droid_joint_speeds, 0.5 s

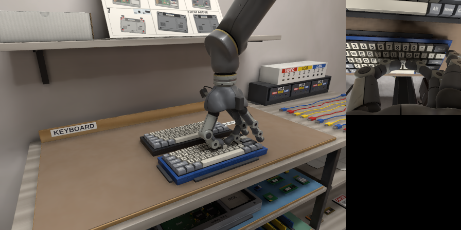R joints 41 24 21 121 -27 47 90, 462 -177 50, -5 -1 -100, -38 -92 3, 8, tips 0 -17 158, 30 111 168, 0 14 161, -30 111 168. Torso joints 687. Base. Camera 203 349 352, 61 -71 -35, -76 -65 -2

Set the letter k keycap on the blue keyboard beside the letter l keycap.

[0.00, 0.01, 0.00, 0.00, 0.00, -0.01, 0.01, 0.92, 0.000, -0.010, 0.000, 0.000, 0.000, 0.000, 0.000, 0.013, 0.003, 0.000, 0.000, 0.000, 0.000, 0.000, 0.000, 0.000]
